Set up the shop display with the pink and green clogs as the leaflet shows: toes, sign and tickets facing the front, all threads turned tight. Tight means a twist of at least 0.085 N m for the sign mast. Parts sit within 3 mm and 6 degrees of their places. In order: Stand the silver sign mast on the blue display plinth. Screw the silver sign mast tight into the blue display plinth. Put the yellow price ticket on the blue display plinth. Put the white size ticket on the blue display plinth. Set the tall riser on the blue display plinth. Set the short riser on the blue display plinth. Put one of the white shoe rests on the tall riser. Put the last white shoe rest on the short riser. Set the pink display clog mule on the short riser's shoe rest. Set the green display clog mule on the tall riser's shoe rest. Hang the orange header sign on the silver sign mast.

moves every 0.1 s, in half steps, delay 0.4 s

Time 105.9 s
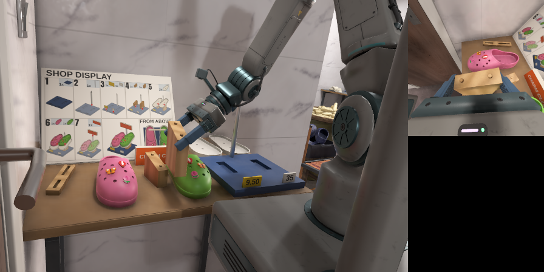C515 R485549421428564472463499593090e562438408

R577494570500498500500
R577502570
R577510570500498500500
R577514568
R576520566500498500500
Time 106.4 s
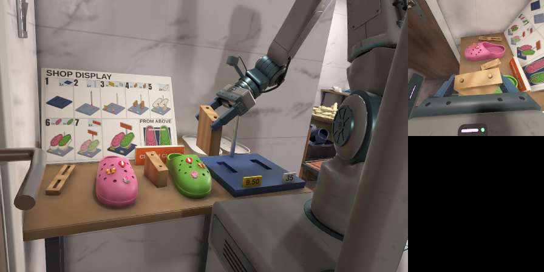C515 R505541438429564470461500592090e569435404

R576528566
R576530566500498500500
R578530566
R578530564
R578532564500498500500
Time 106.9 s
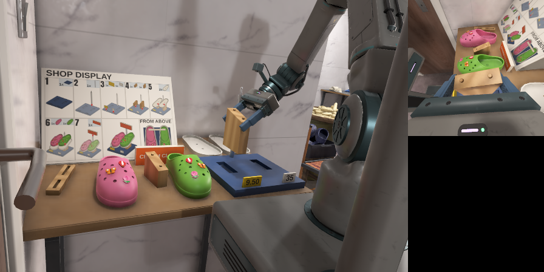C515 R526545456430564469459500591090e577442414

R567534556
R549538542
R527536524
R511528509
R502518501
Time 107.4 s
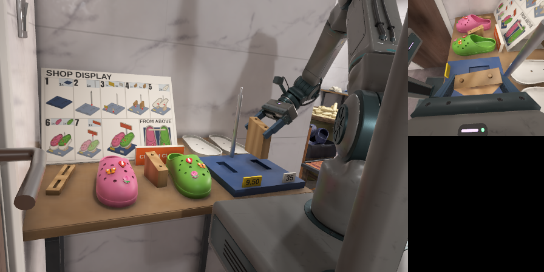C515 R547553474430564468458500591090e585454427

hold
hold
hold
hold
hold
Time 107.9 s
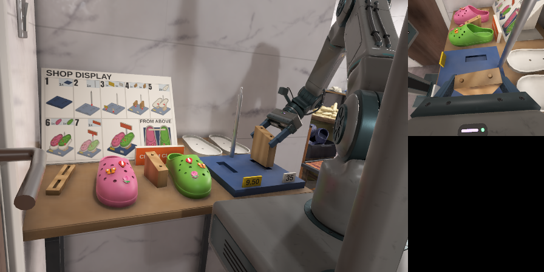C515 R552561478430564468458500591090e589463434

R500502500
R498506501502498501500
R498508501
R500510500
R500510500
R500510500
R500508500
R500510500
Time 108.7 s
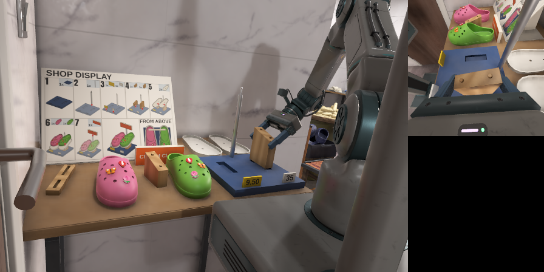C515 R552562478430564468457499590090e589463434

R500510500
R500510500
R500506500
R500498500
hold
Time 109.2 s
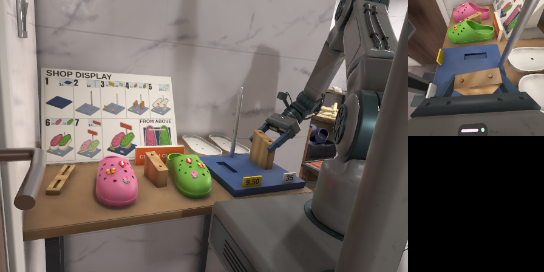C515 R552565478430564468457499590090e589465435

hold
hold
hold
hold
R500500500501500502510
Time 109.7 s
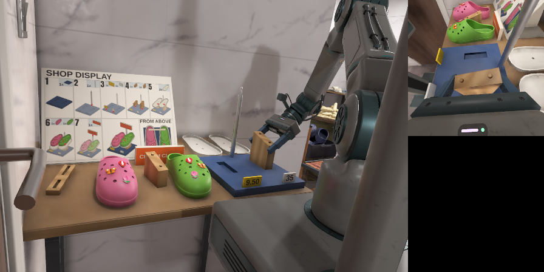C515 R552566478430564468457499590090e589465436

hold
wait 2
R504498499
R511492503
R521480509
R531468516
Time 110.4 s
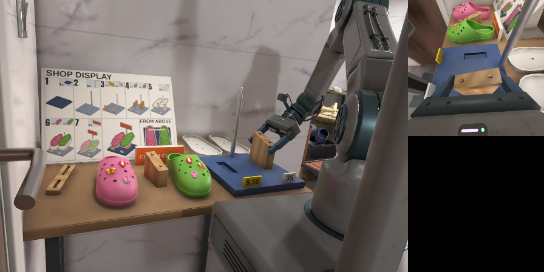C515 R552566478430563468457498590100e589466436

R533458516499504498500
R524450510499512498500
R511454503499516498500e510466470
R504474499e529484477
Re546502485
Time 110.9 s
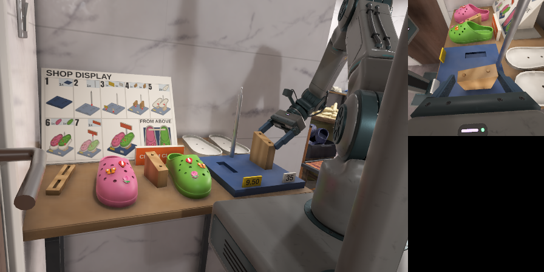C515 R557561481430564468457498590100e591465435

Re551510488
Re551514490
Re553516489
R500500500e553518488
Re551522488
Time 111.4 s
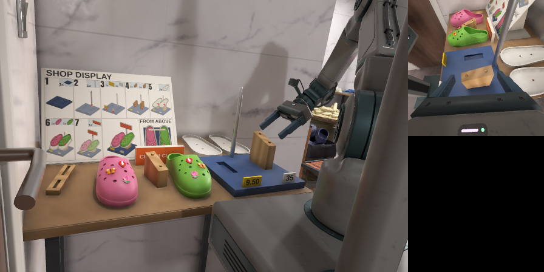C515 R559553482428564473465499594100e597460429

Re549524489
R496492499500506500460e543514484
R486470494499518498460e521476465
R475450484499530498460
R468442482499536496480
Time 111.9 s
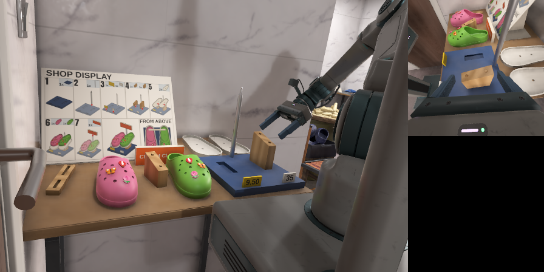C515 R559553481428564473465499594100e610464426

R466444480499538496500
R459448480499538496500
R454452477499538496500
R447460475499538496500
R443466472499538496500
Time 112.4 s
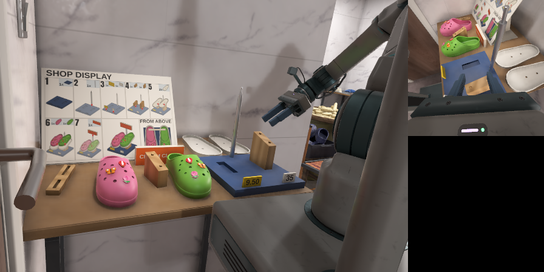C515 R554543479425566490487500599050e614456416

R436470470499536496500
R431472467499536496500e439454436
R428476466499536496500
R428478464499538496500
R428478464499538496500
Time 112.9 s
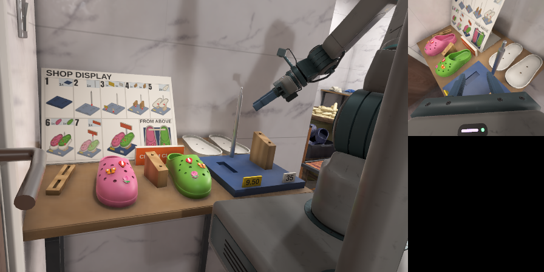C515 R540532472429569515522502598050e602438398

R428480464499536496500
R430482465499536496500
R430488465499534496500
R432498465499530496500
R440506469501526498500
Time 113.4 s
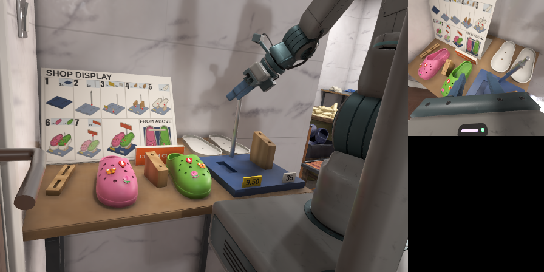C515 R521525462441571537554501584050e581427380

R453520472499520498500
R460522476499514498500e552504562
R459522480500512500500e567510592
R455532481502510501500e558524621
R450554470499508498500e529540643
